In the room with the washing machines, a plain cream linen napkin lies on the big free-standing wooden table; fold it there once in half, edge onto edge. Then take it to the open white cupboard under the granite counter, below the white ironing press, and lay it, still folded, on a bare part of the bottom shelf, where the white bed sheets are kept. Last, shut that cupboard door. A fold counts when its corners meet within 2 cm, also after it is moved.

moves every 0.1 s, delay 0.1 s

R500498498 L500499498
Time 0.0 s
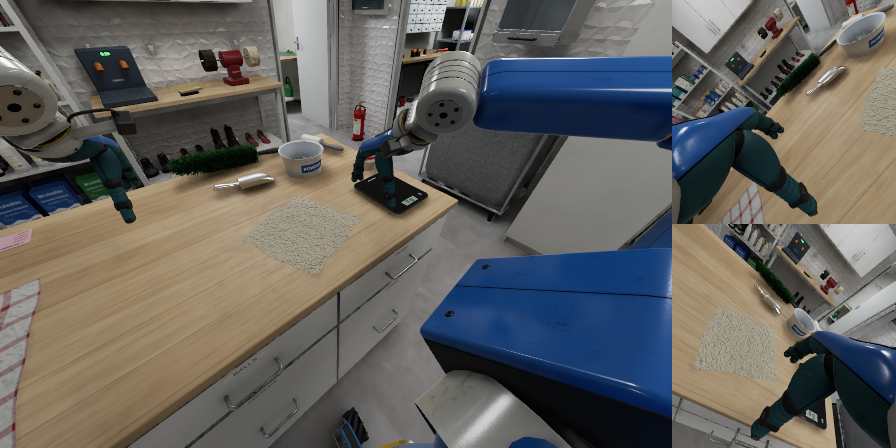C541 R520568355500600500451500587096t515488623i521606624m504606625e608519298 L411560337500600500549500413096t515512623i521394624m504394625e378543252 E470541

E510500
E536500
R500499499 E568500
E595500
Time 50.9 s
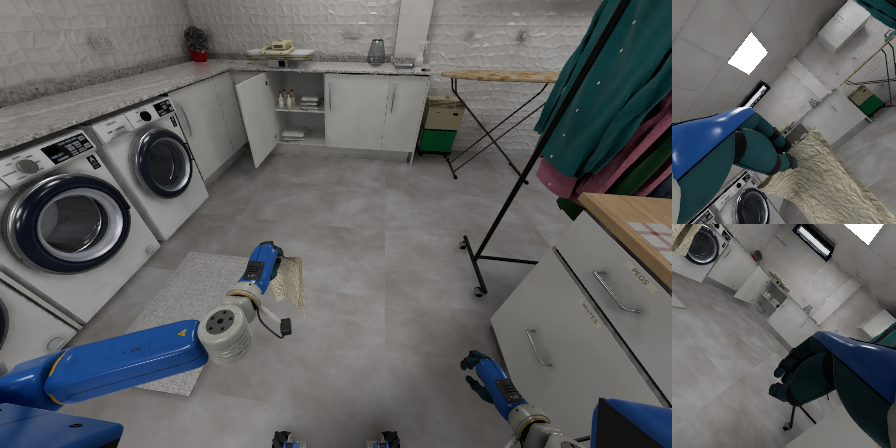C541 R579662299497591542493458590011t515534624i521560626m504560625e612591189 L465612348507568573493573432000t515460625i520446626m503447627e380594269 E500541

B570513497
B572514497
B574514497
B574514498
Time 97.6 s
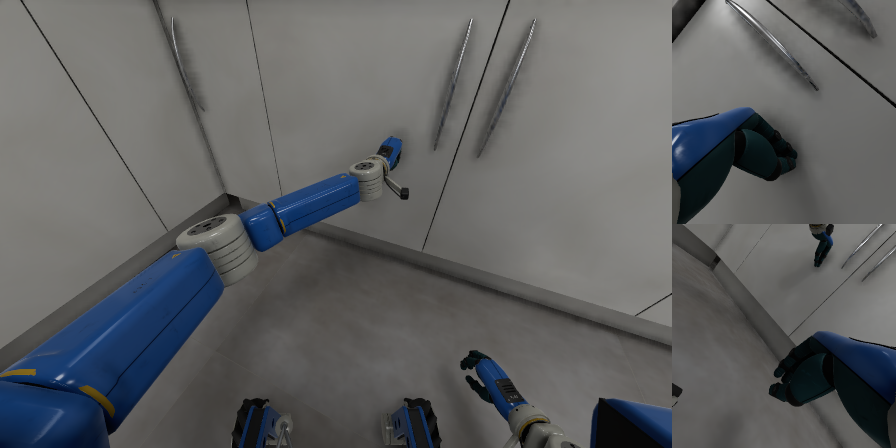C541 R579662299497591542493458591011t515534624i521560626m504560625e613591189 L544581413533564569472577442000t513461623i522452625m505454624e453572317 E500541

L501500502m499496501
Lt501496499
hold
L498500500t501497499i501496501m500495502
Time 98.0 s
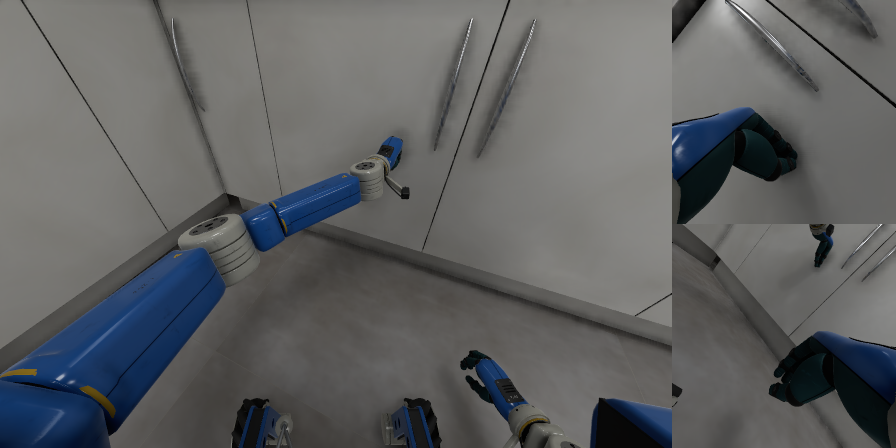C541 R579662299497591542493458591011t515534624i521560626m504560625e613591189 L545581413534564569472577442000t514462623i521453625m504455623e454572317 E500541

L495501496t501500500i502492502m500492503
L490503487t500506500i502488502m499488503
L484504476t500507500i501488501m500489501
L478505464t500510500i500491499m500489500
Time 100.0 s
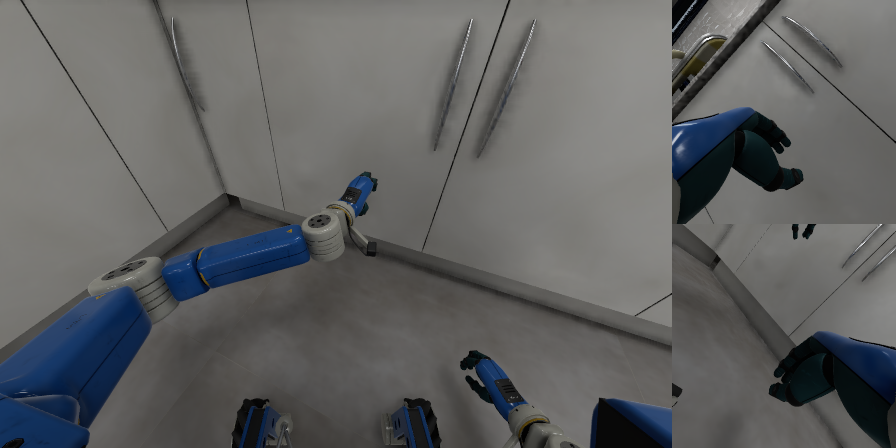C541 R579662299497591542493458591011t515534624i521560626m504560625e612591189 L522589377534564569472577442037t515479624i521427626m504428625e418587307 E500541

hold
hold
hold
hold
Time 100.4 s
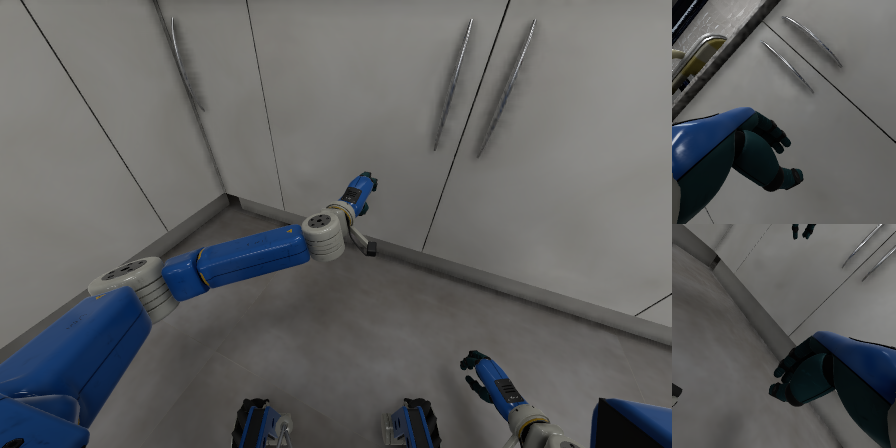C541 R579662299497591542493458591011t515534624i521560626m504560625e612591189 L522589377534564569472577442037t515479624i521427626m504428625e418587307 E500541

done
